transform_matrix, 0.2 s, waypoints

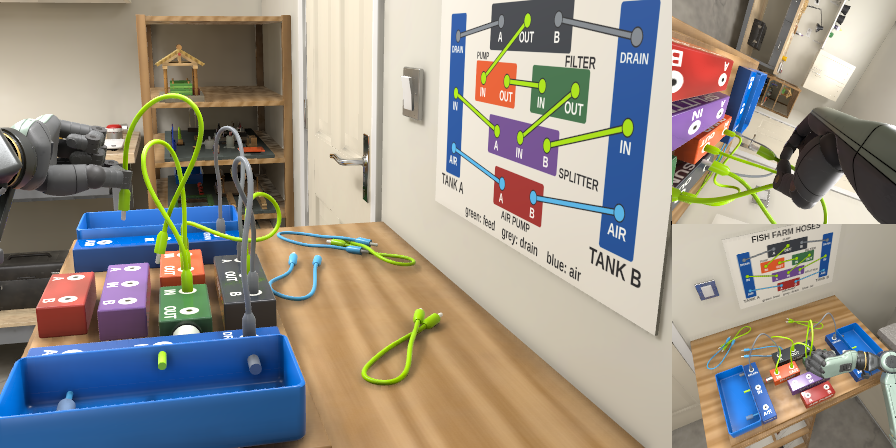R 632 100 203, 91 37 -21, -35 93 13, 0, tips 23 46 129, 25 63 132, 8 54 75, -14 52 67. Base. Camera 682 -835 371, 22 94 -25, 97 -23 0
matrix: -0.239 -0.350 0.906 0.632 0.048 0.927 0.371 0.100 -0.970 0.132 -0.205 0.203; gripper: 0.000; thumb: 0.023 0.046 0.129; index: 0.025 0.063 0.132; middle: 0.008 0.054 0.075; ring: -0.014 0.052 0.067
base: 0.000 0.000 0.000

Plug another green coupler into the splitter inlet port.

matrix: -0.251 -0.319 0.914 0.632 0.044 0.939 0.340 0.100 -0.967 0.126 -0.221 0.146; thumb: 0.026 0.071 0.112; index: 0.031 0.039 0.113; middle: 0.008 0.054 0.076; ring: -0.014 0.051 0.068
base: -0.001 0.000 0.000
